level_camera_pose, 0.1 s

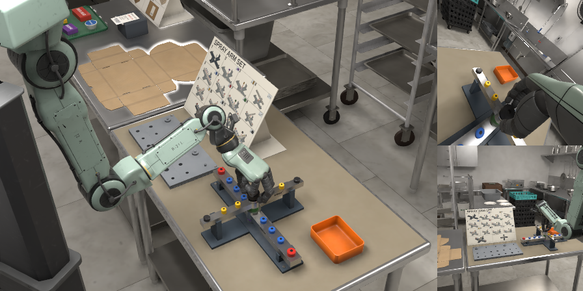R 52 1143 1220, 0 100 0, 83 0 -56, 39, tips 19 26 149, 31 85 150, 8 84 149, -13 50 69. Base. Camera 1265, -3 62 78, 100 4 0
R513786555500600500583500444039t500500500i500500500m500500500r500500500 B500500500

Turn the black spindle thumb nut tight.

R513786555501600500596499472041t500499499i500501500m500503500r500499507
